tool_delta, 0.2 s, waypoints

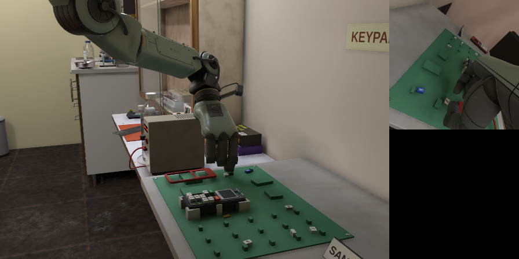R 66 322 837, 1 100 -3, 22 -3 -98, 8, tips 22 37 129, 24 76 131, 8 53 90, -13 48 80. Base. Camera 342, 0 26 97, 100 1 0

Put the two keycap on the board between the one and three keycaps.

R503499509500500499499t500500500i500500500m500500500r500500499 B500500500
